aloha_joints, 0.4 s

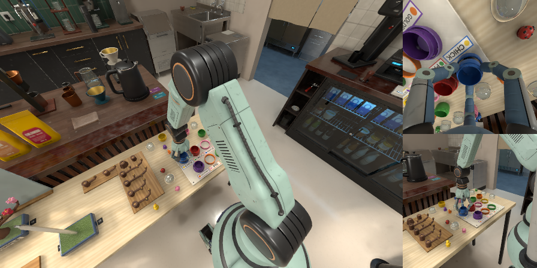R joints -5 35 114 -2 24 -19, 430 39 58, 0 -1 -100, 90 45 0, 47, tips 0 -31 146, 27 15 146, -28 15 146. Torso joints 289. Base. Camera 35 169 754, 52 -34 -78, -54 -84 0
[-0.089, 0.609, 1.993, -0.040, 0.420, -0.337, 0.33, 0.000, -0.031, 0.146, 0.027, 0.015, 0.146, -0.028, 0.015, 0.146, 0.289, 0.000, 0.000, 0.000]

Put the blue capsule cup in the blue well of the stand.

[-0.089, 0.640, 1.989, -0.043, 0.392, -0.334, 0.22, 0.000, -0.021, 0.143, 0.014, 0.008, 0.142, -0.016, 0.007, 0.142, 0.289, 0.000, 0.000, 0.000]
